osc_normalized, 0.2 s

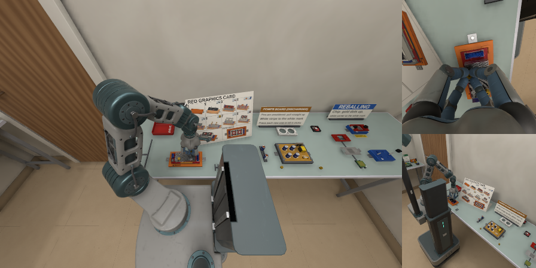R -4 -318 67, 0 0 -100, 81 59 0, 10, tips 0 -13 157, 14 0 157, 0 16 157, -15 0 157. Base. Head -90 52. Camera -60 88 746, 0 -62 -79, -100 0 0

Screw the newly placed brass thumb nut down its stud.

[0.000, -0.002, -0.027, 0.000, 0.001, 0.007, 1.00, 0.000, 0.000, 0.000, 0.000, 0.000, 0.000, 0.000, 0.000, 0.000, 0.000, 0.000, 0.000, 0.000, 0.000, 0.000, 0.000, 0.000]
